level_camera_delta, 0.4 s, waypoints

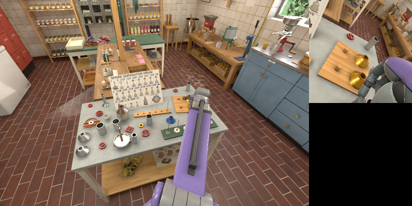R 256 654 689, 0 100 1, 15 -1 99, 0, tips 18 39 103, 20 54 103, 7 32 73, -8 29 66, -17 31 58. Base. Camera 833, 0 67 74, 100 0 0

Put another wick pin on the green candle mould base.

R587521477499511500500t501505498i500497498m500500501r500500499l501500501
